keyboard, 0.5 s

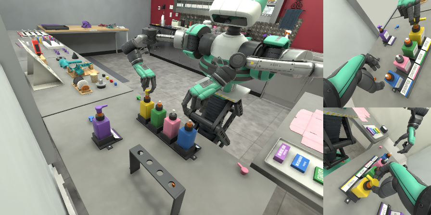R -43 364 736, 1 100 -5, 82 -3 -58, 19, tips 14 29 124, 24 62 125, 8 63 125, -10 43 56, -22 42 51. L 155 330 520, 0 100 0, 98 0 21, 44, tips 16 -17 124, 24 -76 126, 6 -76 125, -10 -40 66, -21 -39 60. Base. Camera 561, 4 53 84, 100 -8 0

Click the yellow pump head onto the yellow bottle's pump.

R> f6 w1 x15 thumb 1 7 -5 index -1 -4 -2 middle -1 -3 -2 L> x1
